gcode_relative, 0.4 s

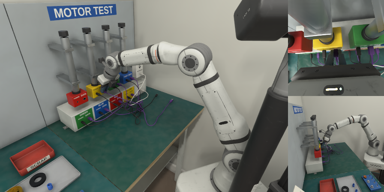R 611 439 174, 43 28 -86, 54 -84 0, 14. Base. Camera -269 484 616, 83 -26 -49, -30 -95 0

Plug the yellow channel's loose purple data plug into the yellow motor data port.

G91 G1 X-0.8 Y0.6 Z0.8 A-0.1 B0.2 C-0.1 S29.8
